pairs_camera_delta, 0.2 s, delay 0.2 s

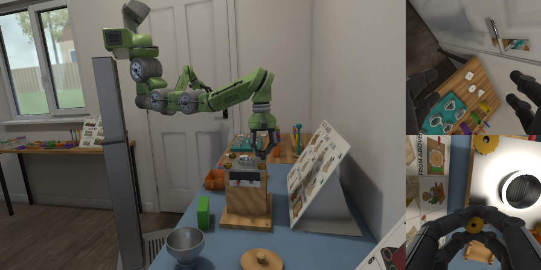R 212 67 883, 9 97 21, -99 6 14, 0, tips 19 -1 144, 18 4 146, -18 3 144, -18 -2 144. L 23 -277 1896, 50 67 55, 56 -73 39, 98, tips 19 57 147, 18 -57 147, -18 -57 147, -18 57 147. Base. Camera 466, -8 -97 -21

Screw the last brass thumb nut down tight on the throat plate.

R: position x=+0 y=+0 z=-1 rotation rx=+4.6 ry=+55.0 rz=+12.1 grip=+1 thumb thumb_x=-1 thumb_y=+31 thumb_z=-24 index index_x=+0 index_y=-47 index_z=-44 middle middle_x=+0 middle_y=-44 middle_z=-40 ring ring_x=+0 ring_y=+43 ring_z=-39 | L: position x=+0 y=+0 z=-1 grip=+1 thumb thumb_x=+0 thumb_y=+0 thumb_z=+0 index index_x=+0 index_y=+0 index_z=+0 middle middle_x=+0 middle_y=+0 middle_z=+0 ring ring_x=+0 ring_y=+0 ring_z=+0
